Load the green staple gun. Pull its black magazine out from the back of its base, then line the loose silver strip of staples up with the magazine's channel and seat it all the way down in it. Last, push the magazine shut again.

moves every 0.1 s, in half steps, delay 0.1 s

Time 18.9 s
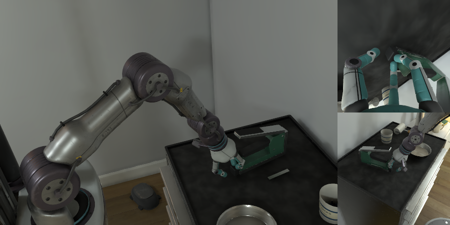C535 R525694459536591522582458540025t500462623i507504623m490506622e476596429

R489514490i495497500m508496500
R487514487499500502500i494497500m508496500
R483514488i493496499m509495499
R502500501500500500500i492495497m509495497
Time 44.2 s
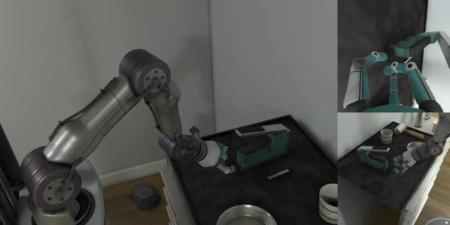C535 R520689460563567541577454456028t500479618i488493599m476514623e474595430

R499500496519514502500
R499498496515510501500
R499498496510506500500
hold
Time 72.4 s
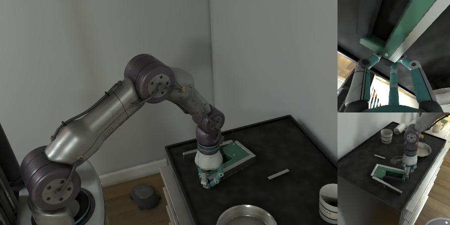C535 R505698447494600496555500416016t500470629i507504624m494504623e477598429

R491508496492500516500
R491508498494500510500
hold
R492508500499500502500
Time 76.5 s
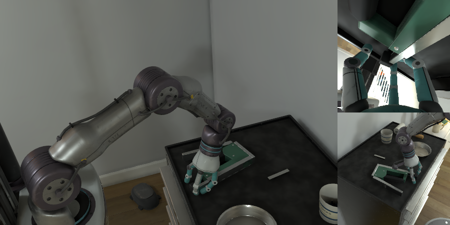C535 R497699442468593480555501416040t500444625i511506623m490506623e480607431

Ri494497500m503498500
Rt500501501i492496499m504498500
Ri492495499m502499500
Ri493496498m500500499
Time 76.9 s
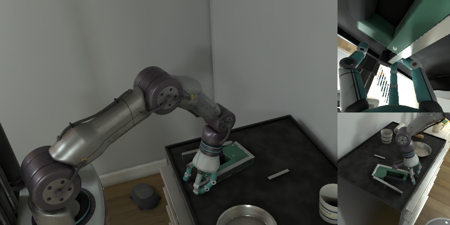C535 R497699442468593480555501416036t500441624i506503624m493504623e479607431

Ri497498497m499501500
Ri503502499
Ri508504500
Ri508504500
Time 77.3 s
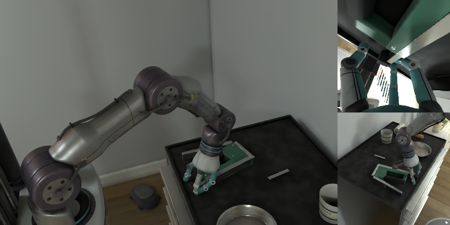C535 R497699442468593480555501416036t500441624i505503622m492505623e479607431

R499498496t500503500
Rt500507500i501500501
Rt500509499i498499501
R499500496500500500500t500508499
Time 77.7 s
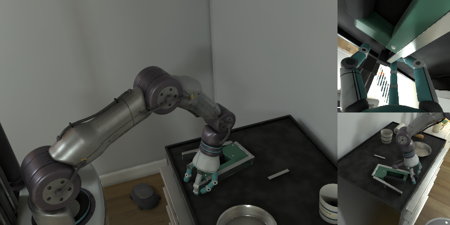C535 R497699442468593480555501416038t500445624i511506623m492505623e480607431

Rt500505499
R499488496501500498500
R499468496506500490500t500501500
R499458494507500488500t500501500
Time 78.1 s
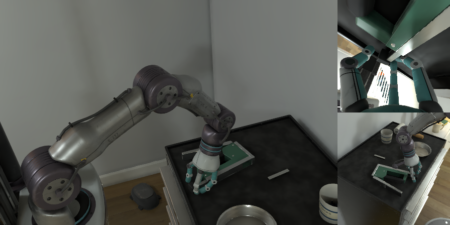C535 R498697442469593481555501416031t500452623i509505623m492505623e479606431

R498460492507502488500
R499472494504502493500
R499486496
hold
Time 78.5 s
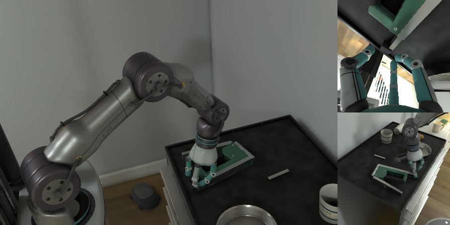C535 R498690441476596486554501416031t500453623i509505623m492505623e476595428

hold
hold
R500496502504486499500t500518500i517510500m483510500
R502494508508470500500
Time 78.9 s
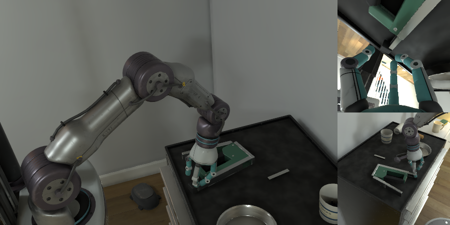C535 R498690442477596486558502418032t500456624i511506623m490506623e476595428

R503492514513454501500i514508500
R507488519515442503500
R509486520515434505500
R507486521517430504500
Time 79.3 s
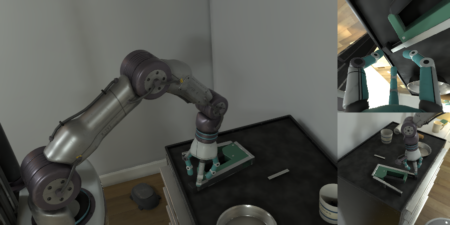C535 R499688445480597487582509443044t500470623i524514623m476514623e474595429

R507488521517428502500
R507486521517428502500
R507486521515428503500
R509486520515428503500
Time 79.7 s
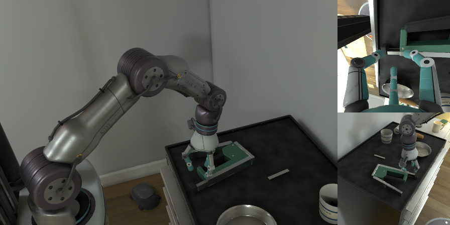C535 R501685451484598489599515494044t500471623i525514623m475515623e473594431

R509488520515426501500
R507490521513426501500
R507492521513426501500
R507494523512428499500
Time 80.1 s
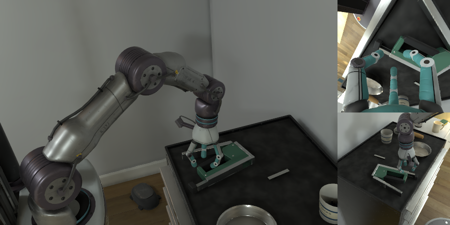C535 R503683456488599491586515548044t500471623i525514623m475515623e472594432

R507496523512428499500
R507498521510426500500
R507500521510426500500
R507500523510426498500
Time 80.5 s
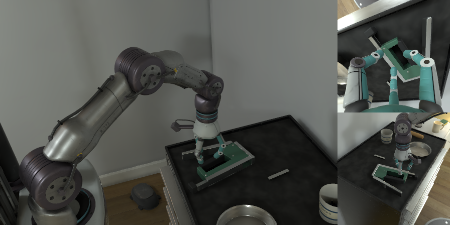C535 R505683461492600494548509587044t500471623i525514623m475515623e471595434

R507500521508426498500
R507500521508426498500
R507500521507430496500
R507500521507434496500
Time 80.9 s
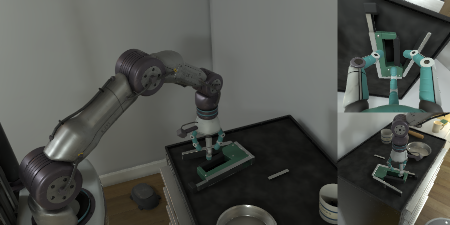C535 R508683467497600497489502599044t500471623i525514623m475515623e471597437

R506500517505442497500
R505500511503452497500
R502500508503466497500
R501500506501476498500
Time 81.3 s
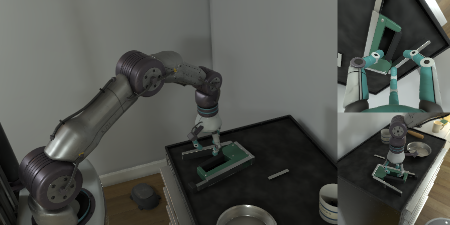C535 R509684470499600499456500590044t500471623i525514623m475515623e471599438

hold
hold
hold
R502516500502496500500t500504499i496498499m504498499
R505536503502492500500t500511497i487493496m512493496
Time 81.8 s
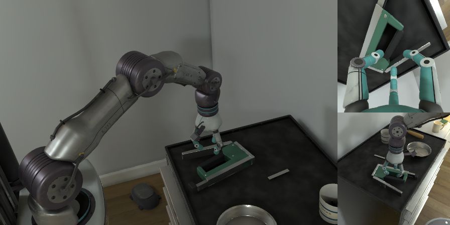C535 R509684471500600500449500586044t500471623i525514623m475515623e471600438

R503544503500492500500t500505499i494497499m505497499
R502542501500492500500t500510497i487492495m513493495
R500534500t500497502i505503502m496502502
R500526498
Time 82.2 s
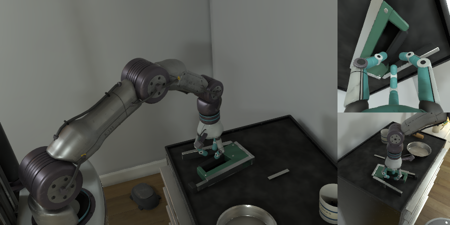C535 R510692472500600500444500583026t500479622i516509621m483510621e473605440

R500522498t500494502
R500520498
R497512497
hold
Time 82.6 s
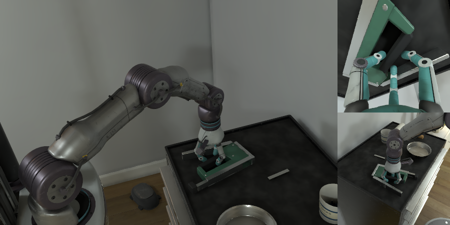C535 R510698472500600500444500583036t500475623i521512623m479512623e474609441

hold
Rm499501500
Rt500505500i495497500m504498500
hold
Rt500505500
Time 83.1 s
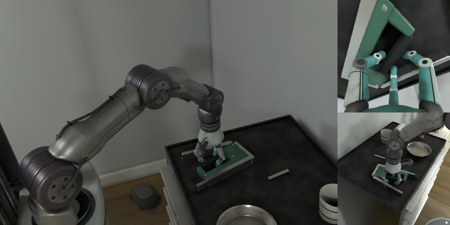C535 R510699472500600500444500583033t500477623i520512623m480512623e474609441

Rt500501500i495497500m504498500
Ri495497500m504498500
Ri495497500m504498500
Ri495497500m504498500
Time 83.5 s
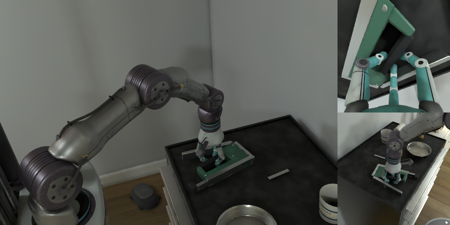C535 R510698472500600500444500583025t500478624i515509624m484509623e474609441

Ri495497499m504498500
Ri494497499m504498500
Ri494496499m504497500
Rm501500500
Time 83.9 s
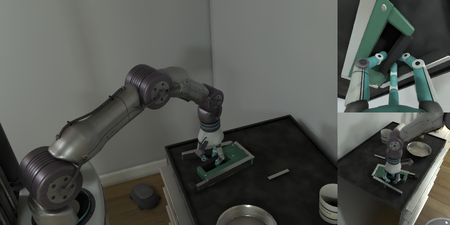C535 R510698472500600500444500583020t500478624i512507624m488507623e474609441

Ri494496499
Ri493496499
hold
Rt500508497i490494493m509495495
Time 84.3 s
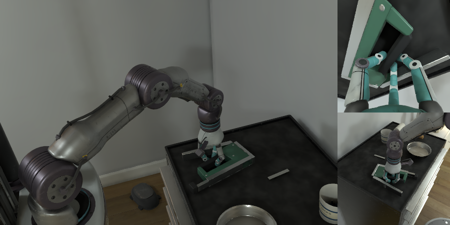C535 R510698472500600500444500583018t500477624i509505625m488507623e474609441

Rt500519492i477487482m521488486
Rt500529484i469482468m529483474
Rt500531481i470482468m526485475
Ri472484471m524486478
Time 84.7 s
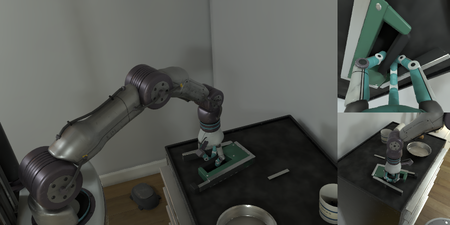C535 R510699472500600500444500583008t500477623i504502622m495503620e474609441

Ri473484472m523486478
Rt500531482
Ri474483473m523486479
Ri474483473m522486479
Ri474483473m522485479
Ri474482473m522485479
R500494498t500531481i475482473m522485479
R500488498i475482473m522485479
R499480496i475482473m522485479
R497478497i475481473m521484479
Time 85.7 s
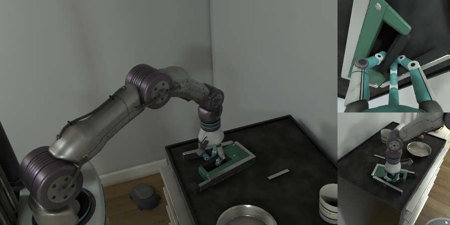C535 R510697472500600500444500583008t500477623i504502622m495503620e473608441

R497482497i475481473m521484479
Ri476481474m521484479
R497488497i476481474m521484479
Ri476481474m520484480
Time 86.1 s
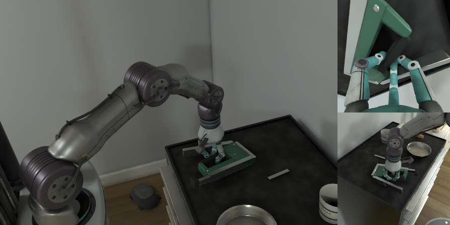C535 R510696472500600500444500583008t500477623i504502622m496503620e473607440

Ri476480474m520484480
R500494498501504498500t500532480i477480474m520484480
R502494500501512498500i477480474m520484480
R502494500500520500500i477480474m519484480
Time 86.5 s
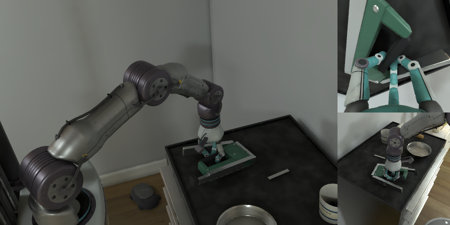C535 R510695472501600500446500584008t500477623i504502622m496503620e473607440

R504496499500526500500i477480475m519484481
R506494501500530500500i477480475m519484481
R506494501500532500500i478480475m519484481
R506494499501532498500i478480475m518484481
